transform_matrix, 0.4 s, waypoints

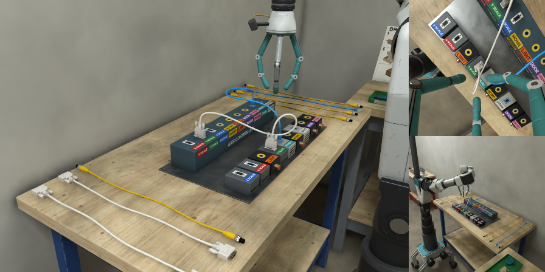R 384 -216 237, -1 1 -100, 37 -93 -1, 44, tips 0 -29 199, 24 14 199, -24 14 199. Base. Camera -15 709 532, 52 -75 -41, -82 -57 0
matrix: 0.929 0.370 -0.007 0.384 0.370 -0.929 0.010 -0.216 -0.003 -0.012 -1.000 0.237; gripper: 0.044; thumb: 0.000 -0.029 0.199; index: 0.024 0.014 0.199; middle: -0.024 0.014 0.199
base: 0.000 0.000 0.000

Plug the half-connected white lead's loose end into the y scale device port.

matrix: 0.999 -0.046 0.001 0.388 -0.046 -0.999 0.000 -0.215 0.001 0.000 -1.000 0.180; gripper: 0.045; thumb: 0.000 -0.030 0.199; index: 0.025 0.014 0.199; middle: -0.025 0.015 0.199
